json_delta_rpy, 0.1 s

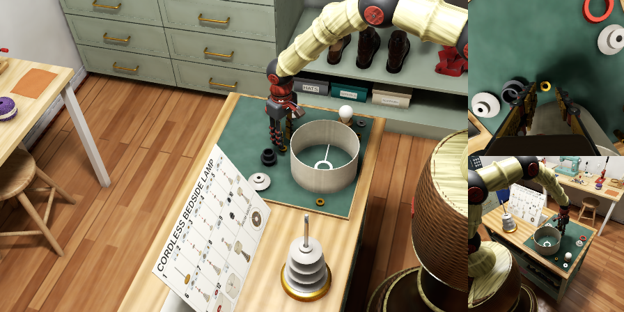R 613 -219 68, -1 1 -100, -58 -81 0, 38. Base. Camera 385 994 1383, 21 -63 -75, -97 -21 -9

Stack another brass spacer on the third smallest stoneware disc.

{"arm": {"position": {"x": 0.6, "y": 0.4, "z": -5.3}}}
